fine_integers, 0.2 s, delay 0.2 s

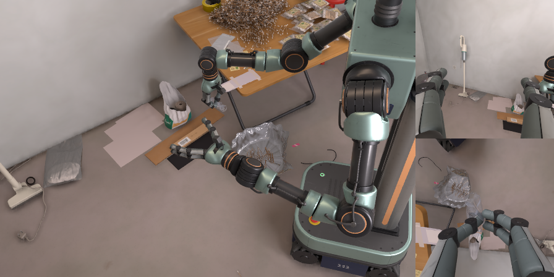R 621 -118 603, 0 -1 -100, 52 85 -1, 0, tips 0 -10 145, 12 4 143, -12 3 143. L 568 253 828, 92 -39 6, -39 -92 0, 126, tips 0 75 145, 12 -74 147, -12 -74 147. Camera 146 1086 1853, 27 -61 -75, -95 -29 -10
62079,-11825,60338,-8498,-30219,103,0,0,-968,14532,1151,360,14315,-1152,312,14315,56756,25265,82834,19351,-3938,20577,12610,0,7514,14544,1152,-7410,14652,-1151,-7410,14652

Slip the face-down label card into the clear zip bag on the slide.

62078,-11822,64114,-8498,-30217,105,0,0,-700,14443,1151,100,14181,-1151,100,14208,56691,25245,86661,19350,-3930,20579,12610,0,7516,14543,1151,-7410,14652,-1152,-7410,14652
